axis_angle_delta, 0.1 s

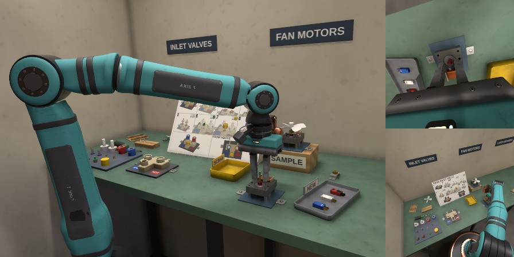R 390 -322 68, 0 0 -100, -10 100 0, 23. Camera -300 -704 411, 72 65 -24, 66 -75 -7

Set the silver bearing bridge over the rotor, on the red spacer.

position: 2.5 -1.3 3.5; rotation: 0.00 0.00 -1.00 10.5
